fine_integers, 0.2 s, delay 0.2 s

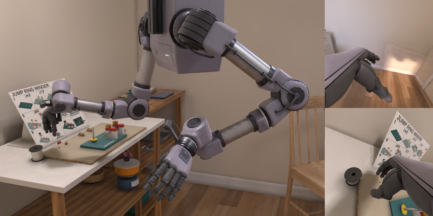R 467 -397 118, 0 0 -100, 34 -94 0, 45, tips 15 17 125, 23 77 125, 5 77 125, -11 40 66, -27 38 60. L 243 363 164, 72 -6 -69, -24 -95 -17, 96, tips 15 12 123, 26 -105 124, 5 -106 125, -16 -106 122, -40 -102 103. Base. Camera 511 1317 619, -30 -92 -24, -95 31 -2
46680,-39652,11830,30948,5381,49,4494,1494,1690,12474,2318,7674,12520,500,7694,12529,-1129,3998,6604,-2711,3793,5971,24275,36339,16426,-27921,4522,-12116,9600,1502,1198,12309,2592,-10543,12444,500,-10619,12530,-1612,-10637,12167,-3973,-10204,10318,0,0,0

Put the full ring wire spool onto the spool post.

47685,-39401,11435,30863,5506,1157,4884,1494,1390,12474,2318,7974,12520,500,7994,12529,-1131,3998,6615,-2740,3788,5896,24300,36365,16434,-27917,4526,-12118,9600,1500,1195,12310,2592,-10540,12445,500,-10616,12531,-1612,-10637,12167,-3972,-10202,10318,0,0,0
